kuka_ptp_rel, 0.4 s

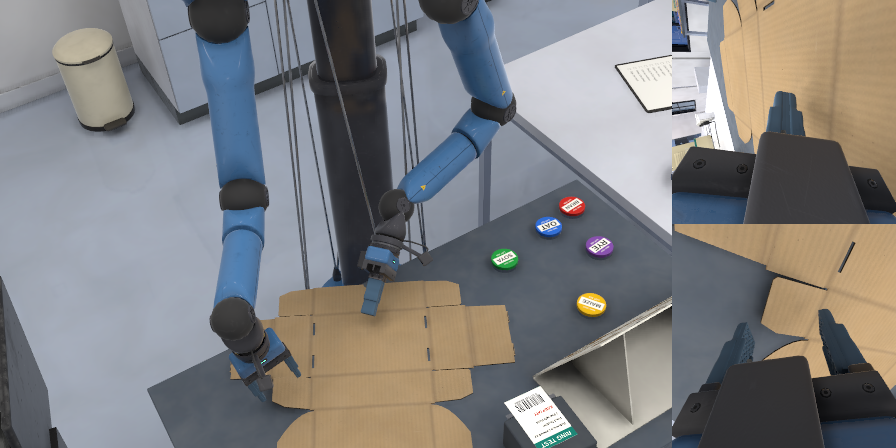R joints -2 22 76 12 -103 153, 549 -158 57, -9 19 -98, -50 84 21, 70. L joints -47 -28 109 -42 -33 -38, 371 22 43, 79 -31 -53, -49 19 -85, 0. Torso joints 703. Base. Camera 1525 112 1412, -72 -8 -69, -1 99 -11

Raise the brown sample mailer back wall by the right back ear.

R: PTP_REL {A1 -4.03, A2 -3.33, A3 5.58, A4 -7.08, A5 2.18, A6 -4.06}
R: GRIP(94.0)
L: PTP_REL {A1 -0.14, A2 -0.33, A3 1.68, A4 1.24, A5 -1.12, A6 -1.47}
L: GRIP(0.1)
